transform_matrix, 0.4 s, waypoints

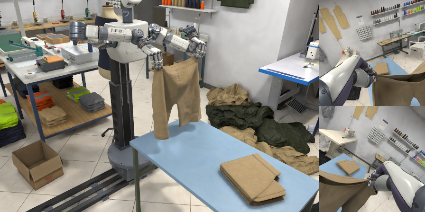R 589 -159 1259, 34 9 -93, 94 0 35, 0, tips 16 40 126, 23 53 127, 4 48 125, -13 47 122, -28 49 110. L 588 153 1257, 31 -42 -85, -94 0 -34, 0, tips 16 -38 125, 22 -51 126, 6 -50 127, -13 -47 122, -28 -49 109. Base. Camera 1642 -1058 1725, -68 58 -46, 65 76 0
right matrix: -0.030 0.938 0.344 0.589 0.996 -0.002 0.090 -0.159 0.085 0.345 -0.935 1.259; gripper: 0.000; thumb: 0.016 0.040 0.126; index: 0.023 0.053 0.127; middle: 0.004 0.048 0.125; ring: -0.013 0.047 0.122; little: -0.028 0.049 0.110
left matrix: -0.149 -0.939 0.309 0.588 -0.906 0.005 -0.423 0.153 0.396 -0.343 -0.852 1.257; gripper: 0.000; thumb: 0.016 -0.038 0.125; index: 0.022 -0.051 0.126; middle: 0.006 -0.050 0.127; ring: -0.013 -0.047 0.122; little: -0.028 -0.049 0.109
base: 0.000 0.000 0.000

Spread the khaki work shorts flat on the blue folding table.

right matrix: -0.030 0.938 0.345 0.588 0.996 -0.001 0.090 -0.159 0.085 0.346 -0.934 1.259; thumb: 0.020 0.080 0.105; index: 0.018 0.029 0.116; middle: 0.005 0.039 0.120; ring: -0.013 0.048 0.122
left matrix: -0.149 -0.939 0.310 0.588 -0.906 0.004 -0.423 0.153 0.396 -0.344 -0.852 1.257; thumb: 0.020 -0.075 0.105; index: 0.019 -0.029 0.116; middle: 0.005 -0.037 0.120; little: -0.028 -0.050 0.109
